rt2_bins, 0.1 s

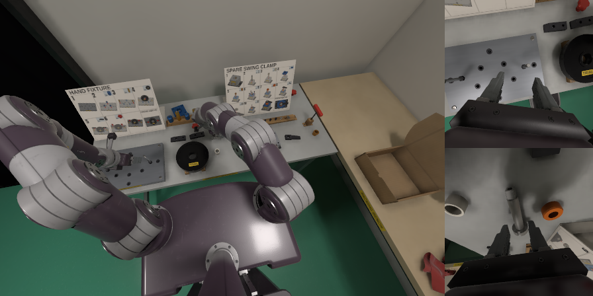R 528 -116 50, 5 -49 -87, 99 10 0, 40. L 397 338 165, 36 -14 -92, -35 -94 0, 60. Base. Camera 6 -11 884, 45 -9 -89, -20 -98 0

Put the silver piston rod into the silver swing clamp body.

0 128 128 122 128 128 128 146 128 128 128 128 128 128 92 128 128 128
